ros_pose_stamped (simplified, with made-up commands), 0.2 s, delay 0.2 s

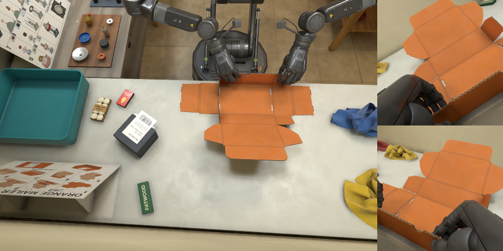R 518 -32 826, -2 51 -86, 99 13 6, 0, tips 16 40 124, 22 52 126, 3 51 124, -12 49 122, -28 49 110. L 516 141 818, 6 -22 -97, -99 8 -8, 20, tips 15 -29 125, 21 -64 125, 4 -64 125, -12 -65 121, -28 -67 109. Base. Camera 1103 -159 1709, -37 -6 -93, -6 100 -4
right_pose: {position: {x: 0.5183, y: -0.0317, z: 0.8257}, orientation: {x: -0.632, y: -0.728, z: -0.196, w: 0.182}}
right_gripper: {position: 0.0000}
right_thumb: {thumb_x: 0.0159, thumb_y: 0.0404, thumb_z: 0.1240}
right_index: {index_x: 0.0220, index_y: 0.0524, index_z: 0.1263}
right_middle: {middle_x: 0.0033, middle_y: 0.0514, middle_z: 0.1241}
right_ring: {ring_x: -0.0121, ring_y: 0.0494, ring_z: 0.1219}
right_little: {little_x: -0.0275, little_y: 0.0493, little_z: 0.1096}
left_pose: {position: {x: 0.5156, y: 0.1413, z: 0.8182}, orientation: {x: 0.673, y: -0.731, z: 0.100, w: 0.052}}
left_gripper: {position: 0.0201}
left_thumb: {thumb_x: 0.0150, thumb_y: -0.0290, thumb_z: 0.1247}
left_index: {index_x: 0.0214, index_y: -0.0640, index_z: 0.1253}
left_middle: {middle_x: 0.0038, middle_y: -0.0642, middle_z: 0.1250}
left_ring: {ring_x: -0.0123, ring_y: -0.0647, ring_z: 0.1211}
left_little: {little_x: -0.0278, little_y: -0.0666, little_z: 0.1094}
base: {forward: 0.0000, left: 0.0000, turn_left: 0.000}

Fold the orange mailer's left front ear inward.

right_pose: {position: {x: 0.5183, y: -0.0316, z: 0.8218}, orientation: {x: -0.633, y: -0.727, z: -0.192, w: 0.183}}
right_thumb: {thumb_x: 0.0203, thumb_y: 0.0775, thumb_z: 0.1023}
right_index: {index_x: 0.0180, index_y: 0.0266, index_z: 0.1134}
right_middle: {middle_x: 0.0043, middle_y: 0.0442, middle_z: 0.1204}
right_ring: {ring_x: -0.0110, ring_y: 0.0428, ring_z: 0.1187}
right_little: {little_x: -0.0274, little_y: 0.0492, little_z: 0.1096}
left_pose: {position: {x: 0.5153, y: 0.1624, z: 0.8173}, orientation: {x: 0.668, y: -0.738, z: 0.094, w: -0.015}}
left_thumb: {thumb_x: 0.0150, thumb_y: -0.0291, thumb_z: 0.1247}
left_index: {index_x: 0.0214, index_y: -0.0641, index_z: 0.1253}
left_ring: {ring_x: -0.0123, ring_y: -0.0648, ring_z: 0.1211}
left_little: {little_x: -0.0279, little_y: -0.0668, little_z: 0.1094}
